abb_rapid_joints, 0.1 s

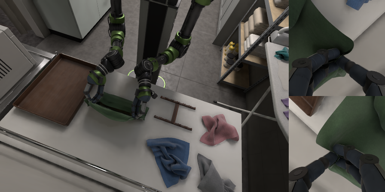R joints -23 -1 110 -64 -53 -93, 625 -120 980, 74 1 -67, -53 62 -58, 0, tips 0 -7 145, 12 2 148, -12 4 147. L joints -24 -1 109 -65 -53 -91, 624 115 980, 75 -1 -66, 52 62 59, 0, tips 0 7 144, 12 -4 147, -12 -3 147. Torso joints 649. Base. Camera 864 177 1628, -48 -8 -87, -32 94 9
T_ROB_R: MoveAbsJ [-22.8,-0.9,109.5,-63.9,-52.5,-92.6], vmax, fine, tool0;
T_ROB_R: g_MoveTo 0.0;
T_ROB_R: Set_thumb [0.0,-6.9,145.1];
T_ROB_R: Set_index [11.5,2.4,147.6];
T_ROB_R: Set_middle [-11.5,3.6,146.6];
T_ROB_L: MoveAbsJ [-23.7,-1.0,109.2,-65.4,-52.9,-91.3], vmax, fine, tool0;
T_ROB_L: g_MoveTo 0.0;
T_ROB_L: Set_thumb [0.0,6.7,144.4];
T_ROB_L: Set_index [11.5,-4.2,146.7];
T_ROB_L: Set_middle [-11.5,-2.7,146.7];
Set_torso [649.1];
Set_base [0.0,0.0,0.0];

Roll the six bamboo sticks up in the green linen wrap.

T_ROB_R: MoveAbsJ [-24.3,-5.9,110.0,-76.7,-48.1,-78.8], vmax, fine, tool0;
T_ROB_R: Set_thumb [0.0,19.7,129.2];
T_ROB_R: Set_index [11.5,-20.7,134.9];
T_ROB_R: Set_middle [-11.5,-17.8,135.3];
T_ROB_L: MoveAbsJ [-25.3,-6.1,109.8,-78.2,-48.9,-77.8], vmax, fine, tool0;
T_ROB_L: g_MoveTo 0.1;
T_ROB_L: Set_thumb [0.0,-17.1,129.6];
T_ROB_L: Set_index [11.5,16.3,134.7];
T_ROB_L: Set_middle [-11.5,17.9,134.9];
Set_base [0.0,0.1,0.0];
